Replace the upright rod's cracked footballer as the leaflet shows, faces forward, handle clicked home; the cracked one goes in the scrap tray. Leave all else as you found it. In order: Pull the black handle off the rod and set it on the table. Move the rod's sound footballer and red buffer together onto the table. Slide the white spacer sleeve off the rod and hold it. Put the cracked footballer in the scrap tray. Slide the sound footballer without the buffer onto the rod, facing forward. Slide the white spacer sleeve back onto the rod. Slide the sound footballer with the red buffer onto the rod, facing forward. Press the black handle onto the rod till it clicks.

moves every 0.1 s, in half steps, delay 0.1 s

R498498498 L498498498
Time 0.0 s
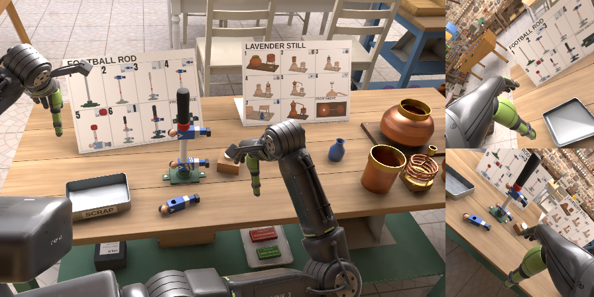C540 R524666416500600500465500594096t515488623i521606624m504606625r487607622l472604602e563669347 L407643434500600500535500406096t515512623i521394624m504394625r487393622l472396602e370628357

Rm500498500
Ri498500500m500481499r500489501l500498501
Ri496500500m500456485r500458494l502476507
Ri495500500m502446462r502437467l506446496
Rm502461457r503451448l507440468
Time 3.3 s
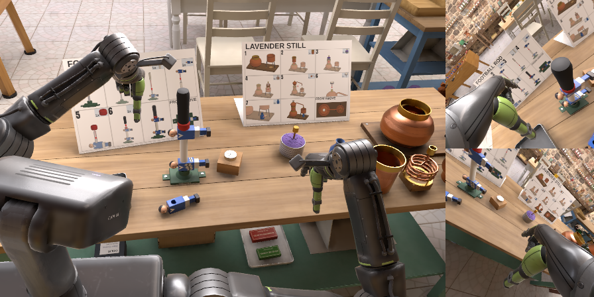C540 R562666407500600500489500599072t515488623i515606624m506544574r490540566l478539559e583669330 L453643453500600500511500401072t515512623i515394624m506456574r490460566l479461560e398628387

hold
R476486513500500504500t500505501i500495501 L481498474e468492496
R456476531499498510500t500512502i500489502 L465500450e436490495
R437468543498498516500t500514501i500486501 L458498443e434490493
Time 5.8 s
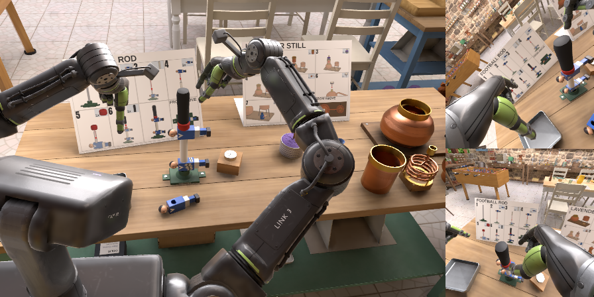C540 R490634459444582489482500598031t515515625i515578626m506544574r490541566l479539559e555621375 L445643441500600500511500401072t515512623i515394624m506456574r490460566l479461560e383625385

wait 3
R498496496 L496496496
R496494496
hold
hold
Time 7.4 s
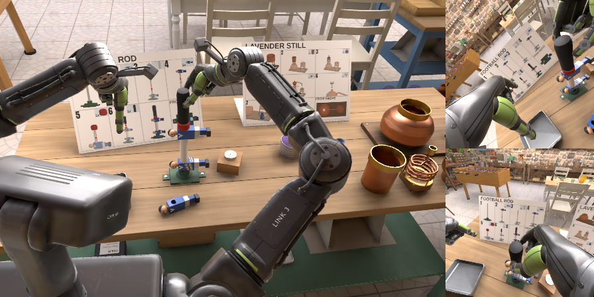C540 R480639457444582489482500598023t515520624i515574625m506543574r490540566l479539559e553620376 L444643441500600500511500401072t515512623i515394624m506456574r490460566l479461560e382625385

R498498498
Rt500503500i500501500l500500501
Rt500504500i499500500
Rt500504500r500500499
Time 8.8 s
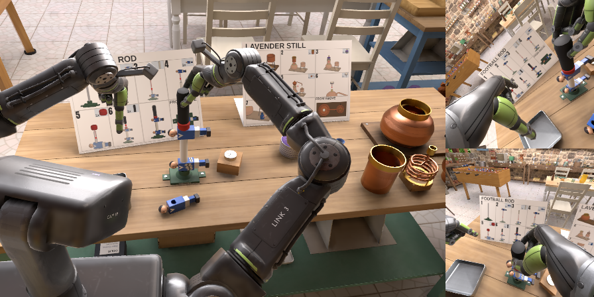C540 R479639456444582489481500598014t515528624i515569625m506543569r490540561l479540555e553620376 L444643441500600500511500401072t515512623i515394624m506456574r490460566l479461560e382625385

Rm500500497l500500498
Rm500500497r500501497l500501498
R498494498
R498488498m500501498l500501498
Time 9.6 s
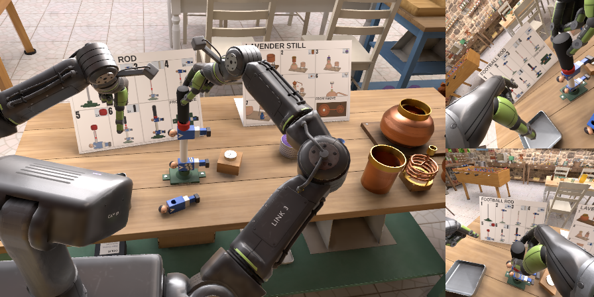C540 R480636457444582489482500598014t515527624i516569625m506544563r490542557l478541551e552619376 L444643441500600500511500401072t515512623i515394624m506456574r490460566l479461560e382625385

R498478498
R498484500
hold
hold
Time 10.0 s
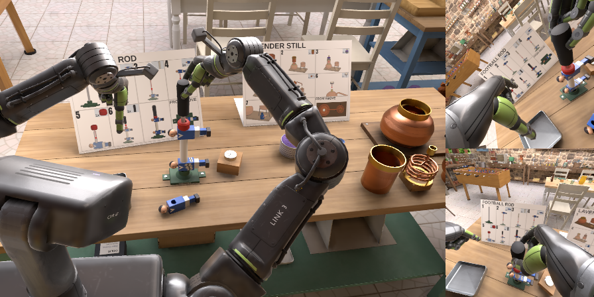C540 R480632457444582489482500598015t515528624i516569625m506545562r490542556l478542551e551617376 L444643441500600500511500401072t515512623i515394624m506456574r490460566l479461560e382625385

hold
R498472498t503530489i503471490r500501500
R500444496t503526491i502475492
R509426487t503523492i503477493
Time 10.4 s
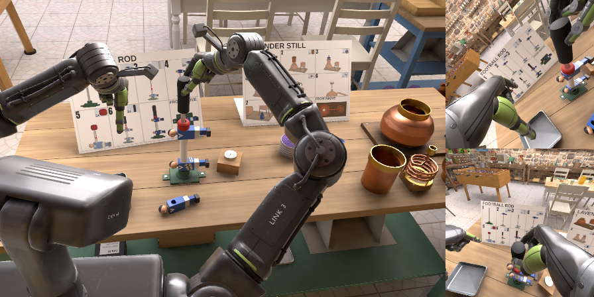C540 R480627457444582489482500598015t515528624i514570625m506545562r490543556l478542551e549615376 L444643441500600500511500401072t515512623i515394624m506456574r490460566l479461560e382625385

R523432476t503521493i504479494
R536480466t502520494i503480494
R546534463t501519495i503481495e560534470
R544570467t501518495i502482495
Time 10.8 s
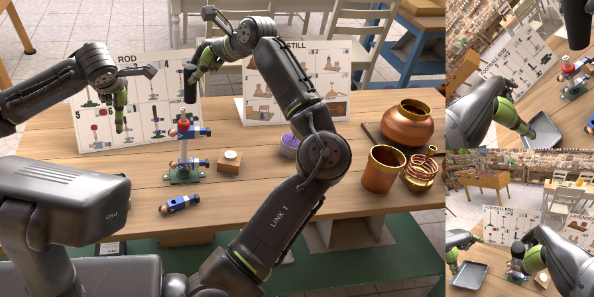C540 R487623450444582490482500598015t516527624i515570625m506545562r490543556l478542551e555616371 L444642440500600500511500401072t515512623i515394624m506456574r490460566l479461560e382625385

R535584472t501518495
R529590473i502483496
R527590471t501517495
R529588471
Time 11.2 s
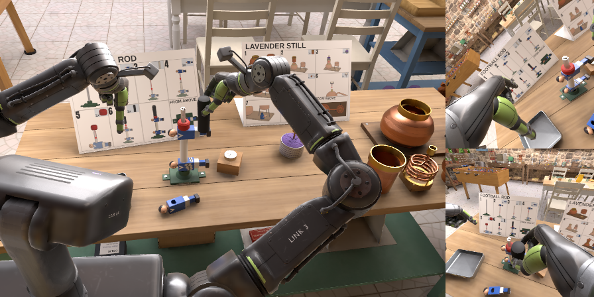C540 R495643445444582490482500598016t515527624i514570625m506545562r490543556l478542551e567627364 L444643441500600500511500401072t515512623i515394624m506456574r490460566l479461560e382625385

R531588473i503483496
R531588473
R529588473
R529588471
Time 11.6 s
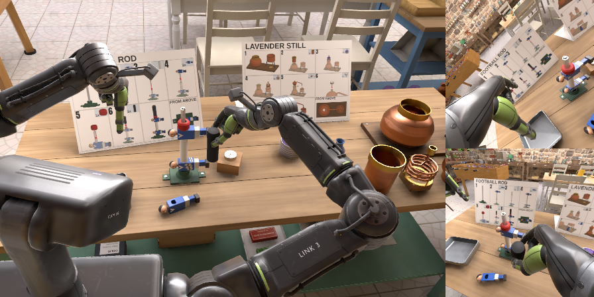C540 R503663439444582490482500598015t515527624i515570625m506545562r490543556l478542551e575638356 L444643441500600500511500401072t515512623i515394624m506456574r490460566l479461560e382625385

R529588473
R527584477
R520578480500498500500
R512568485
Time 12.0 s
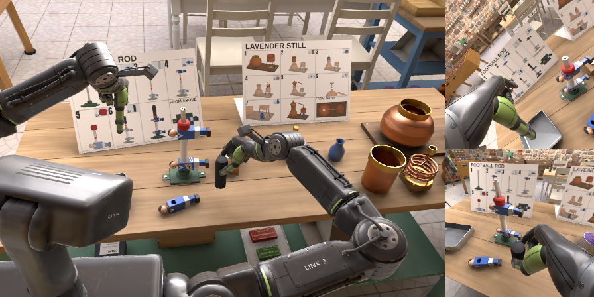C540 R509682435444582489481500598015t515527624i515570625m506545562r490543556l478542551e579647349 L444642441500600500511500401072t515512623i515394624m506456574r490460566l479461560e382625385

R505556492
R500542496e500500498
R498528498
R498510498
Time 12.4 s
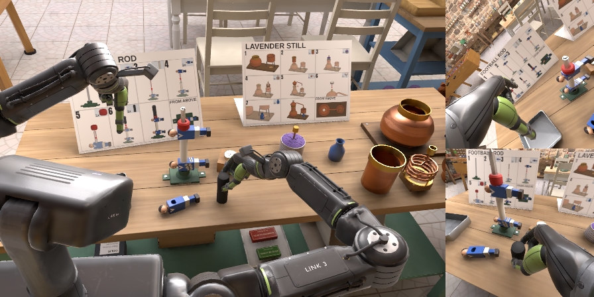C540 R510692434444582489481500598015t515527624i515570625m506545562r490543556l478542551e580649349 L444643441500600500511500401072t515512623i515394624m506456574r490460566l479461560e382625385

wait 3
Rt500508498i501492498
Rt499500500i499500500
Rt500498500i500502500
Rt500496500i500504500
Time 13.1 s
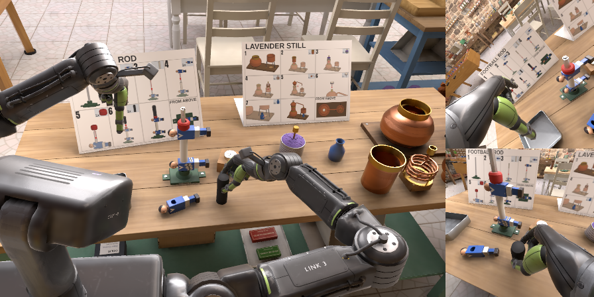C540 R510693434444582489481500598018t515526624i515572626m506545562r490543556l478542551e580649349 L444643441500600500511500401072t515512623i515394624m506456574r490460566l479461560e382625385

Rt500492500i500505500m500499503r500499502l500499501
Rm500499506r500500504l501497503
Rt500496500i500501500r500499504l500498504
Ri500499500m500500506l500500505
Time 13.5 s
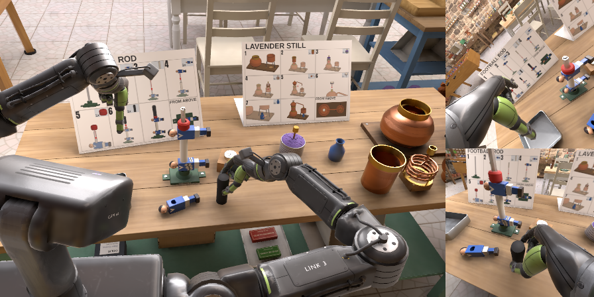C540 R510693434444582489481500598027t515519624i515577625m506544568r490543560l478540553e580649349 L444643441500600500511500401072t515512623i515394624m506456574r490460566l479461560e382625385

R506484501t500495500i500503500m500500505r500497504l500499505
R522460502m500499505r500498504l501499504
R529436509t500504500i500496500r500499504l501499503
R522414517500500498500t501513499i501487499m500500499r500500501l501500500
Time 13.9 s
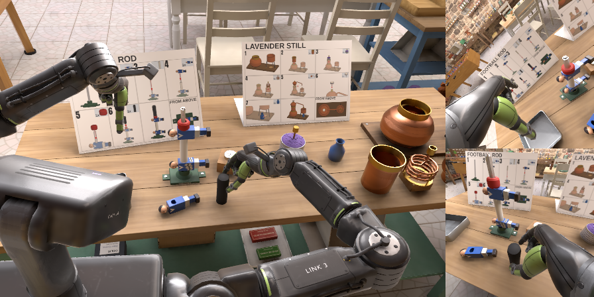C540 R514685435444582489481500598030t515516624i515578626m506543574r490540564l479539559e580648347 L444643441500600500511500401072t515512623i515394624m506456574r490460566l479461560e382625385

R499406524500500496500t500504500i500496500m500500501r500500502l500500501
R468408533501500492500
R448412536501500490500
R443410538503502492500
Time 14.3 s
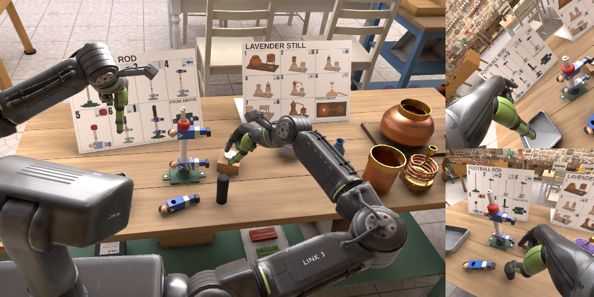C540 R509666442448585490481500598023t515520624i515573625m506543574r490540566l478539560e575636356 L444643441500600500511500401072t515512623i515394624m506456574r490460566l479461560e382625385

R439420540503502492500
R433438545503500492500
R426468548503500492500
R429502544501502492500
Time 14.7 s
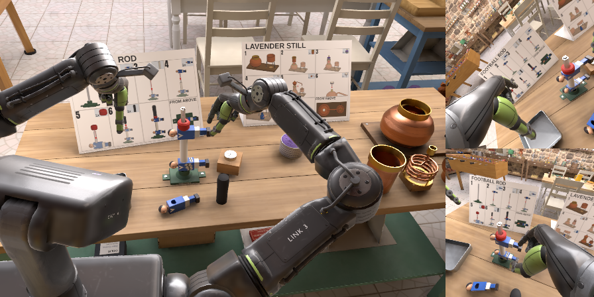C540 R495653452453588491481500598023t515520624i515573626m506543575r490540566l478539560e562622367 L444642441500600500511500401072t515512623i515394624m506456574r490460566l479461560e382625385

R438524531
R456534515502500498500
R470538503t500501500i500497500
R474538497t501508499i501490498m500500498r500500499l500500498
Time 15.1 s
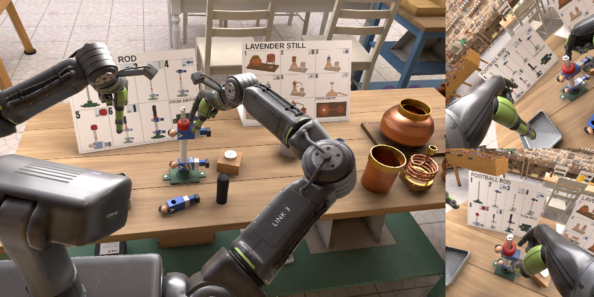C540 R484661457455589491482500598023t515520624i515573626m506543575r490540566l478539560e556620374 L444643441500600500511500401072t515512623i515394624m506456574r490460566l479461560e382625385

R480528496t500502500i500497500m500500499r499500500l501500500
Rt501509498i501491498m500500498r500500498l501500499
R496500496t501515496i502485496m500500497r500500497l501500497
Rt501515496i502484495m500500497l501500497
